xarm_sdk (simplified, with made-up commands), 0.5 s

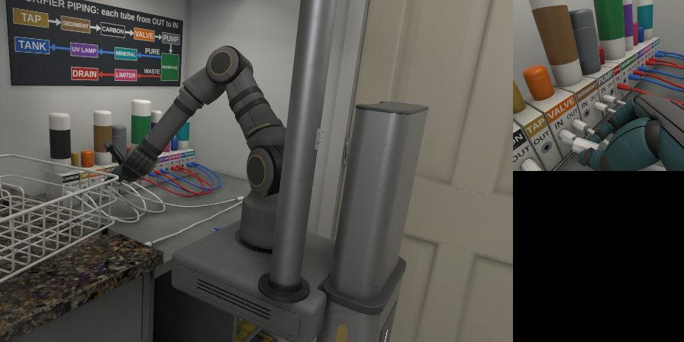R 596 -7 85, 75 27 -61, 31 -95 -4, 1, tips 13 30 104, 13 50 105, 5 38 53. Base. Camera -312 725 447, 48 -84 -26, -85 -52 9
arm.set_servo_cartesian([596.2, -6.7, 85.5, -175.9, -52.6, 14.8])
arm.set_gripper_position(14)
arm.move_thumb(13.3, 29.7, 104.3)
arm.move_index(13.2, 49.7, 105.4)
arm.move_middle(5.3, 37.6, 53.0)
base.move(0.0, 0.0, 0.0)

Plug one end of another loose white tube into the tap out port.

arm.set_servo_cartesian([634.8, 8.9, 53.3, -169.7, -40.2, -6.8])
arm.set_gripper_position(0)
arm.move_thumb(18.3, 60.8, 88.3)
arm.move_index(19.2, 19.7, 88.4)
arm.move_middle(5.2, 37.6, 52.9)
base.move(0.0, -0.1, 0.0)
